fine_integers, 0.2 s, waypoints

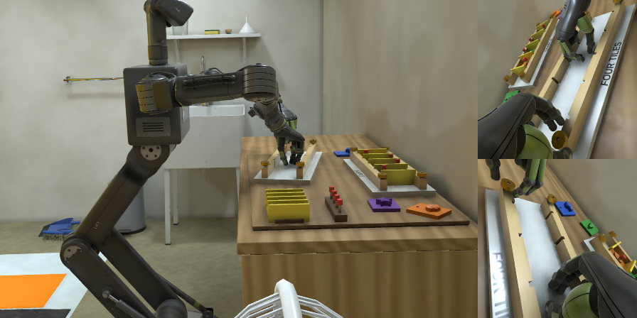R 442 26 45, 0 1 -100, 83 56 1, 14, tips 15 33 124, 24 62 125, 6 62 125, -10 41 66, -22 39 60. L 434 247 80, 0 0 -100, -64 76 0, 32, tips 16 -24 124, 24 -71 125, 6 -71 125, -10 -40 66, -21 -39 60. Base. Camera 311 -1806 445, -2 98 -21, 100 2 -3
44158,2620,4458,-14698,-27721,-210,1446,1508,3272,12417,2403,6212,12542,612,6224,12508,-990,4051,6621,-2170,3901,5951,43370,24679,7989,-10769,29480,-15,3213,1568,-2369,12425,2408,-7087,12525,622,-7078,12514,-975,-4049,6563,-2093,-3863,5986,0,0,0

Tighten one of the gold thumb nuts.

44003,2467,3156,-14728,-27699,-139,1945,1804,2746,12590,2433,6225,12544,614,6177,12532,-991,4053,6636,-2149,3903,5953,43314,24956,7804,-10776,29507,12,3313,1506,-2243,12424,2410,-7082,12527,624,-7073,12517,-978,-4049,6578,-2063,-3867,5986,15,23,0
